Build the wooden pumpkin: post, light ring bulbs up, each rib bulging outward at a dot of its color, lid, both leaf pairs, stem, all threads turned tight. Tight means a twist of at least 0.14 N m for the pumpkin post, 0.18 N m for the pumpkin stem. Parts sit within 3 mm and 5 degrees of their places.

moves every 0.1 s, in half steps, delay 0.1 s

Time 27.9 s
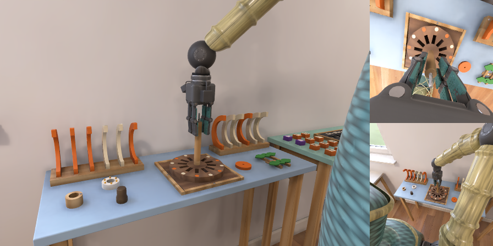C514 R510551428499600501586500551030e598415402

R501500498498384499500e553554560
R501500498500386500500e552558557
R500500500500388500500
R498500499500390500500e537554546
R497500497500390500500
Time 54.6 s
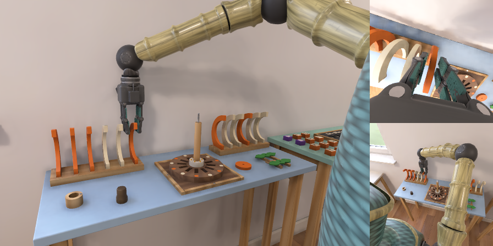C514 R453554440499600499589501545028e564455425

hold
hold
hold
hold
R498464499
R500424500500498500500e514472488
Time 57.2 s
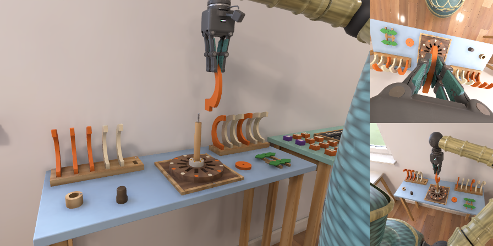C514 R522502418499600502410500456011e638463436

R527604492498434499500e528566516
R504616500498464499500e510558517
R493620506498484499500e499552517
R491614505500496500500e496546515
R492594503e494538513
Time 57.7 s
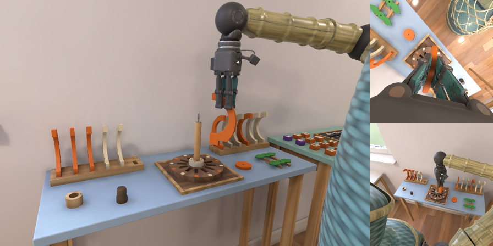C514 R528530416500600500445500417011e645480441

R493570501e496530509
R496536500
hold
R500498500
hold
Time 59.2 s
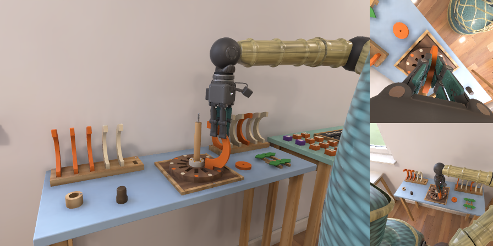C514 R526550417499600501445500417011e643487443

R498510499
R500508500
R500506500
hold
hold
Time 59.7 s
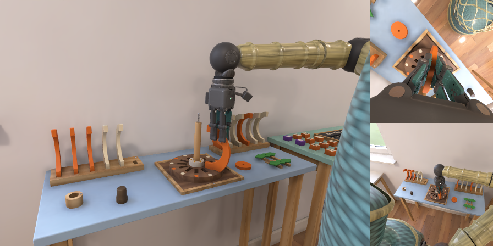C514 R526553417499600501445500417011e642488443

hold
hold
R498498499500500500510
R498498499500500500507
hold
R501500498
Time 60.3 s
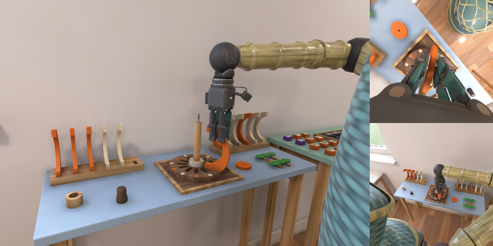C514 R526553417499600501445500417019e642488443

R501494498
R500462500e503490497
R497424501500504500500e501474494
R489396500500526500500e491452490
R477388503500552500500e477438488
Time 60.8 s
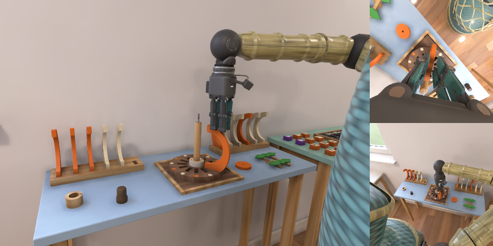C514 R525541417499600500441500419019e643485443

R458404506501576498500e458438491
R441426512501594498500e442440493
R426446516503604499500e428440491
R417462517503606499509e419444491
R408476517502608501500e415450490
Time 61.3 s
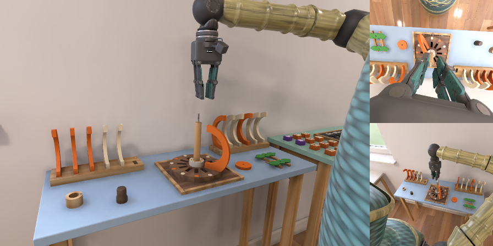C514 R510519420500600501401500488019e630468440

R405488518502610501500e412454486
R406500521502610501500e410462486
R404506520502608501500e411466484
R405514518504608502500e410470481
R407522519504608502500e409474478
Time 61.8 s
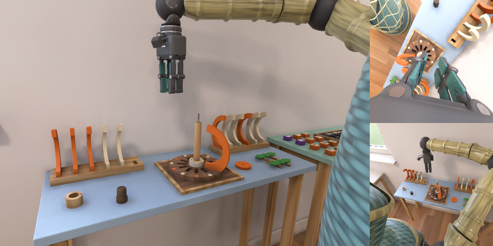C514 R485518426501600500439501580028e605456436

R409526520502608501500e410480477
R409530520502608501500e409486474
R410538518504610502500e410490472
R412542517504608502500e410494472
R414550518504606502500e408502471
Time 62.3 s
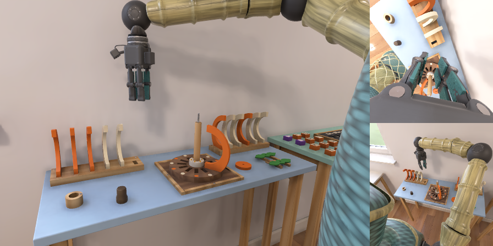C514 R459526431501600499538500592028e580451429

R418560519504602502500e410512472
R435566514502576501500e428520480
R459562509502544501500e452524490
R482540506501520503500
R495516502501506503500
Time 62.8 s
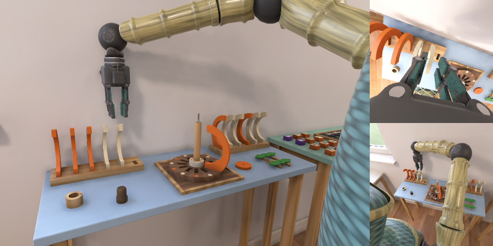C514 R442541434501600500589499546028e558455422

hold
hold
R502522501
R503544503500502500500
R502552501
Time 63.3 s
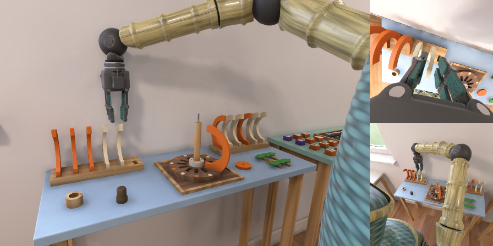C514 R442545435500600500589500545028e558456423

R501546498e498520510
R501532498e498518510
R499518502
R500508500
R501504498
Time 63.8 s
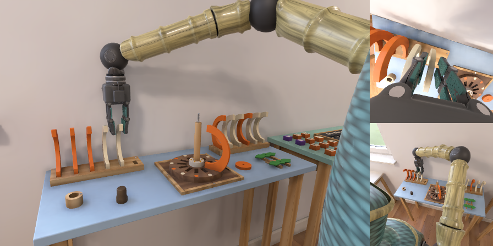C514 R442554435500600500589500545028e556461424

R500500500
hold
R498500499502500501472
hold
hold
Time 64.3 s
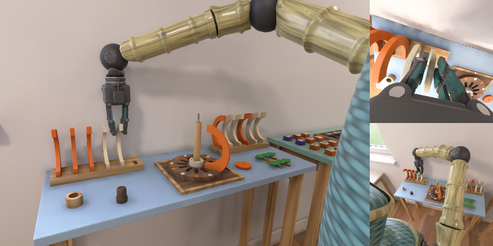C514 R442554435500600501590500545014e556461424

hold
hold
hold
R500462500
R503424499500498500500e515470491
R507402494500494500500e521466492
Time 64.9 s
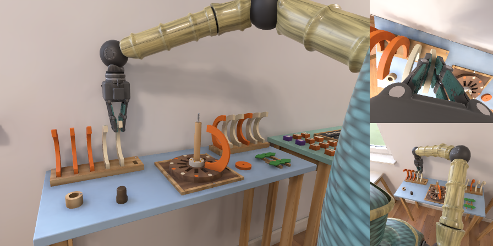C514 R442549435499600501589500545012e556459424

R517406492498484499500
R544418480498452499500
R575434462498420499500e585474519
R598452455498404499500e602488531
R605470453498398499500e608500533
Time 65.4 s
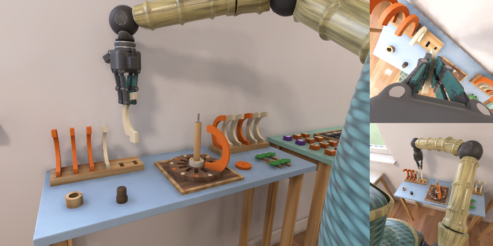C514 R455527429499600501561500579011e570449424

R608486451499394497500e607512535
R611500450499392497500e603522533
R609518453497392497500e599532534
R604536455497394497500e591544532
R590560462496396498500e577556533
